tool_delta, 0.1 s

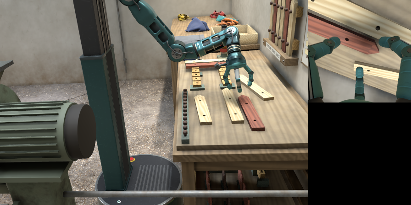R 350 533 1269, 14 98 -15, 25 11 96, 83, tips 0 -50 152, 43 25 152, -43 25 152. Base. Camera 1401, -4 42 91, 100 9 0

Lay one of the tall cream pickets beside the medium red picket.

R507491519502496505501t500500500i500500500m500500500 B500500500
